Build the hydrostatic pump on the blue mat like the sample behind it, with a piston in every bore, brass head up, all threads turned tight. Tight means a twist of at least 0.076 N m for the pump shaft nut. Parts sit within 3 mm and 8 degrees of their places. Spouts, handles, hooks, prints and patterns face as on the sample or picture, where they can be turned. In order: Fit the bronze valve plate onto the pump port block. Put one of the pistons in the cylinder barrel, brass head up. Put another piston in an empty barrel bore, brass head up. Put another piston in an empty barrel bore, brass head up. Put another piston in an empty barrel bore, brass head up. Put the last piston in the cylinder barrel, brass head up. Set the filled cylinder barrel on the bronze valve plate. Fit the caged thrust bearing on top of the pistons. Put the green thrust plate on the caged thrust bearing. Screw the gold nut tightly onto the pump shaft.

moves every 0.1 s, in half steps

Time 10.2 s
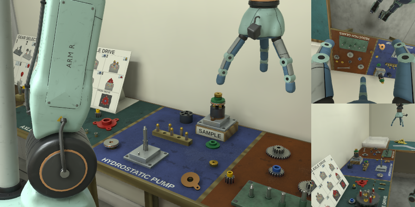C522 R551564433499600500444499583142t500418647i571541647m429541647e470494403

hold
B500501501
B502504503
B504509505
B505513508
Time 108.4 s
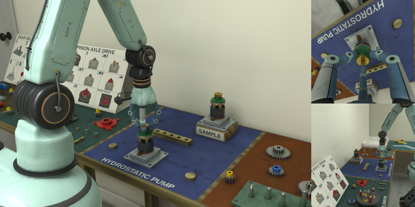C522 R485636525500600500506500600035t500474647i522513647m478513646e452500491

R500500500500404500500
R500500500498418501500t500506500i495497500m504498500
R500500500497440499500
R500500500499460498500t500506500i495497500m504498500
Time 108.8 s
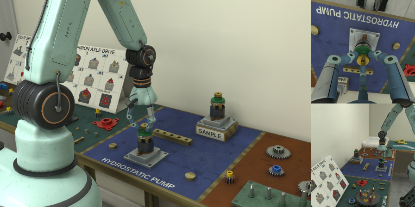C522 R485636525500600499444500583028t500478647i518511647m481511647e452501491

R500500500500480500500t500501499i495497499m504497500
R500500500500496500500i499499499m502499500
R501500502500514500500t500507497i493496497m506496497
R500500500500532500500t500513496i488492494m512493494
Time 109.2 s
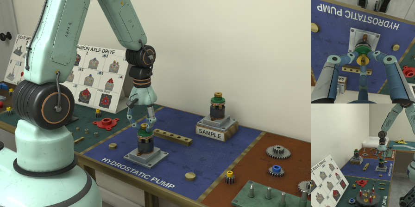C522 R485636525500600500446500584025t500479647i517510647m482511647e452500491

R500500500502554499500t500516494i482490491m516490491
R500500500502572499500
R500500500501588502500i483491491
R501500502501600502500
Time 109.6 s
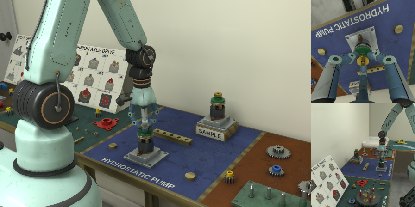C522 R485636525500600500502500600023t500480647i516510647m483511646e452500491

R501500502501606502500
R500500500500606500500
R500500500500606500500
R500500500503606501500
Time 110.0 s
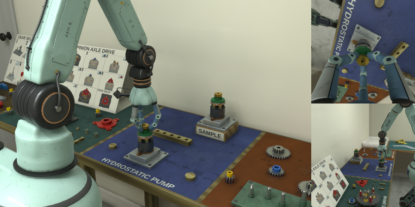C522 R485636525500600500573500568023t500480647i516510647m483511646e452501491

R500500500503606501500
R500500500500608500500
R500500500500606500500
R500500500500606500500m515489491
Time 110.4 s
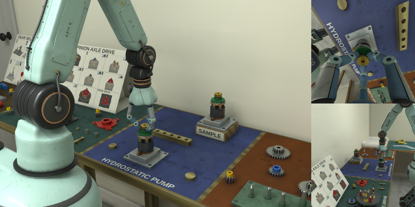C522 R486636526500600500600500494023t500480647i516510647m483511646e452501491

R499498498503608501500
R499500498503606501500
R497500499500606500500
R498498501500604500500
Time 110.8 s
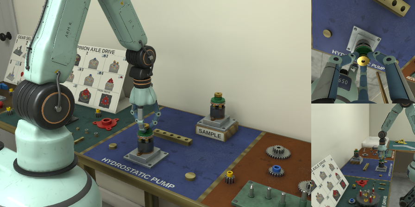C522 R486636525500600500565500424023t500481647i517510647m483511646e452501491

R498498501500596500500
R497498499500584500500
R497500499500568500500t500513494m514487491
R498500501500558500500
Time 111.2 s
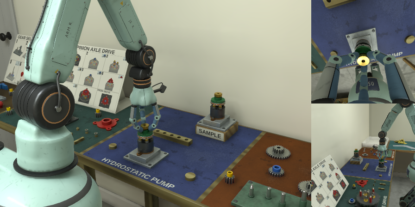C522 R486636525500600500511500401023t500481647i518509647m484512646e452501491

R498498501501550502500i481493490m512486492
R500498500501546502500
R500500500500540500500i479496490m511485492
R500500500500534500500i478498490m510484492
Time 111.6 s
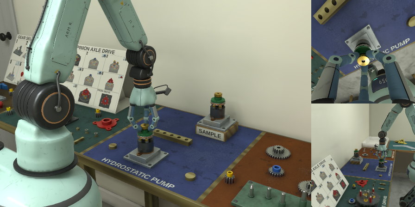C522 R486636526500600500478500402023t500481647i519505646m485514646e452501491

R497498499500522500500
Ri477501491m509482492
R498500501
Ri477501490m509481492
hold
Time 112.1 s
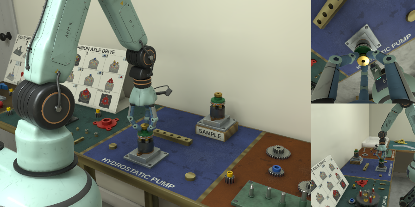C522 R486636525500600500473500404023t500481647i518508646m485513646e452501491

Rt501513494m508480491
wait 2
Rt500507497i489498496m506493496
Rt500501500i500499500m501500500
Rt500498500i502501500m499501500
Rt500496500i503502500m496502500
Rt500493499i504504499m493502500
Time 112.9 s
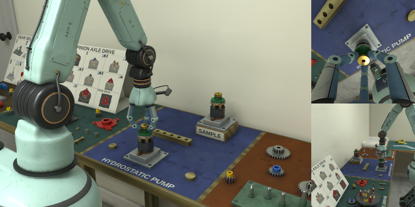C522 R485636526500600500472500404028t500478647i521510647m483514646e452501491

Ri504504500m493501501
Ri502503500m496499501
Rt500499500
R500492500
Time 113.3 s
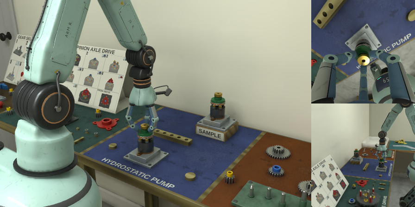C522 R485636526500600500472500404038t500473646i524513647m477515647e452501491

R500478500m500499500
R499460498
R499446498
R495434493t500489500i509506500m490505500
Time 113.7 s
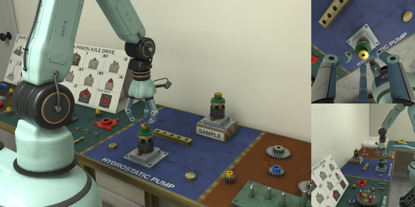C522 R485628525500600500472500404038t500473646i524513647m477514647e447497486

R489428483
R478430471
R470440460t500497500i504502500
R471456461
